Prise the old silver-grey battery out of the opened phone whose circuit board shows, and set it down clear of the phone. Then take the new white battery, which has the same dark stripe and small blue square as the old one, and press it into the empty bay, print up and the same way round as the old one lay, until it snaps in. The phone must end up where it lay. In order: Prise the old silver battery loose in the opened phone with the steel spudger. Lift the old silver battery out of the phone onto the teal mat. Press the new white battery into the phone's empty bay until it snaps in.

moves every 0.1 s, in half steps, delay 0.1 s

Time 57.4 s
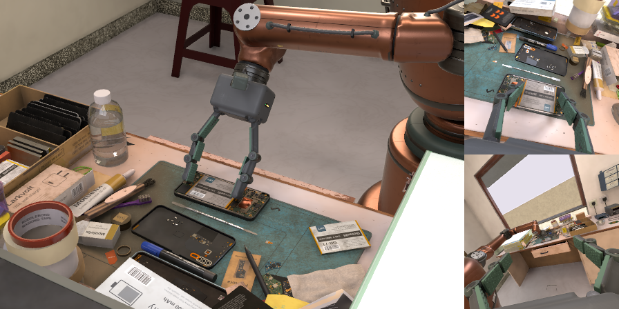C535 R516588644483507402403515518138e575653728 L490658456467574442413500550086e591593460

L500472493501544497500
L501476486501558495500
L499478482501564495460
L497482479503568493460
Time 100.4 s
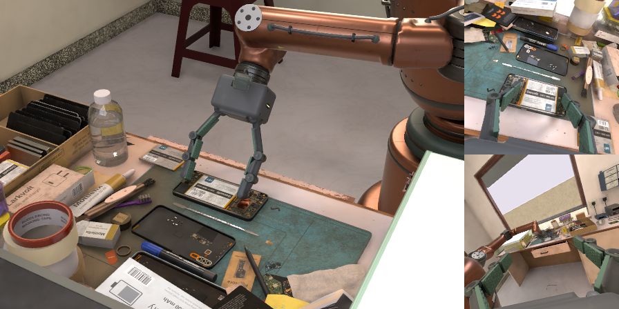C535 R516588644483507402403515518138e576653728 L491659456467574441412499548100e591596460

L500494500
L500488500
L500474500
L500454500
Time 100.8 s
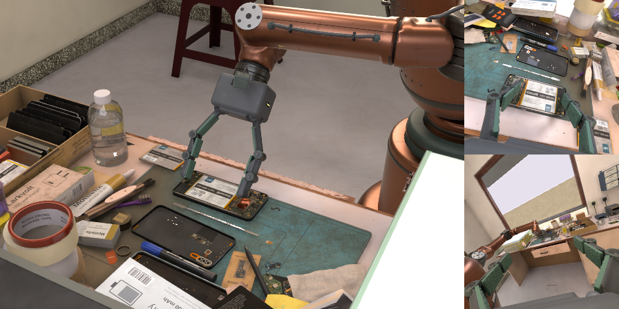C535 R516588644483507402403515518138e576653728 L490658456467574441412499548100e591596460

L507432503
L514412508
L529400517
L543400528
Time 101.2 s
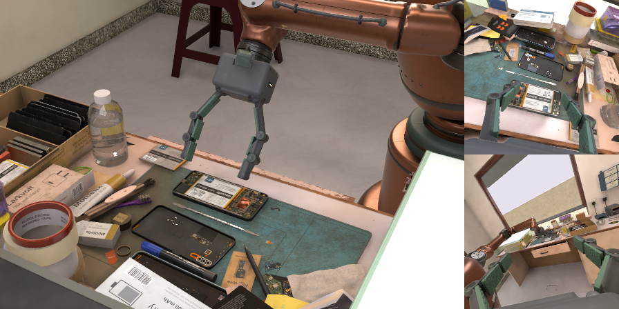C535 R516588644483507402403515518138e576653728 L492646457467574441412499548100e592592460

L550410533
L552426532
L544444527
L533458520
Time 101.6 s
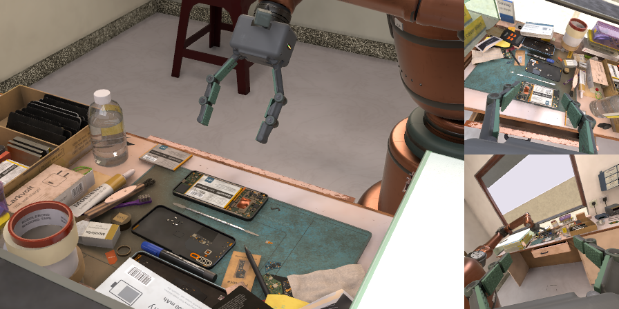C535 R516588644483507402403515517138e576653728 L500631463467574441412499548100e599583459

L522472513
hold
L507494503
hold
